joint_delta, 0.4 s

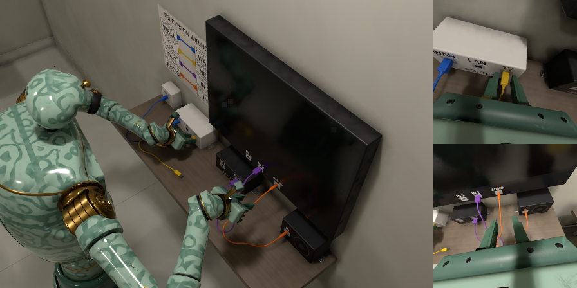R joints 34 77 -29 133 65 -67 -116, 492 -315 1047, 76 15 -64, 20 -98 0, 31. L joints 46 33 -70 107 26 -93 -73, 539 157 854, 76 11 -64, 14 -99 -1, 25. Torso joints 336. Base. Camera 55 -926 2169, 32 58 -75, 87 -50 -1

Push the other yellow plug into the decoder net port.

L499500504511507486502505 B500500500
